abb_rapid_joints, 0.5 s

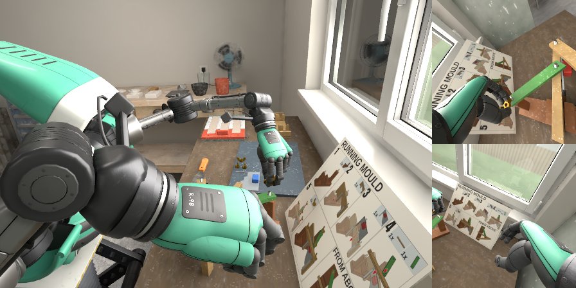R joints 118 90 -63 109 -76 82 -150, 450 -350 1168, 12 34 -93, 99 0 13, 36, tips 15 21 124, 24 72 125, 6 72 126, -10 41 66, -22 39 60. L joints 113 34 -86 81 114 -68 -29, 576 38 1017, 1 0 -100, -27 96 0, 10, tips 14 -32 125, 23 -56 126, 6 -57 125, -10 -42 58, -22 -41 53. Torso joints 181. Base. Camera 437 -600 1413, 0 92 -40, 100 -2 -6
T_ROB_R: MoveAbsJ [118.2,89.9,-63.3,109.4,-75.7,82.0,-149.7], vmax, fine, tool0;
T_ROB_R: g_MoveTo 36.0;
T_ROB_R: Set_thumb [14.8,21.4,124.4];
T_ROB_R: Set_index [24.3,72.5,125.4];
T_ROB_R: Set_middle [6.3,72.2,125.5];
T_ROB_R: Set_ring [-9.8,40.6,66.0];
T_ROB_R: Set_little [-21.6,38.7,59.9];
T_ROB_L: MoveAbsJ [112.8,34.1,-86.1,80.6,114.2,-67.9,-28.8], vmax, fine, tool0;
T_ROB_L: g_MoveTo 9.8;
T_ROB_L: Set_thumb [14.4,-31.8,124.8];
T_ROB_L: Set_index [23.5,-55.9,125.7];
T_ROB_L: Set_middle [5.8,-57.1,125.2];
T_ROB_L: Set_ring [-10.5,-42.3,57.6];
T_ROB_L: Set_little [-22.0,-41.3,52.7];
Set_torso [181.0];
Set_base [0.0,0.0,0.0];

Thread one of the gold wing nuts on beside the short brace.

T_ROB_R: Set_thumb [14.7,20.9,124.4];
T_ROB_R: Set_index [24.2,72.5,125.4];
T_ROB_R: Set_middle [6.9,72.5,125.5];
T_ROB_R: Set_ring [-9.8,40.6,66.7];
T_ROB_R: Set_little [-21.4,38.7,59.9];
T_ROB_L: MoveAbsJ [111.4,30.0,-84.3,76.7,116.3,-71.1,-35.7], vmax, fine, tool0;
T_ROB_L: g_MoveTo 0.0;
T_ROB_L: Set_thumb [15.6,-39.9,122.7];
T_ROB_L: Set_index [22.6,-50.4,123.8];
T_ROB_L: Set_middle [6.2,-53.8,123.9];
T_ROB_L: Set_ring [-10.5,-42.8,57.0];
T_ROB_L: Set_little [-21.6,-41.3,52.6];
Set_base [-0.1,0.0,0.0];
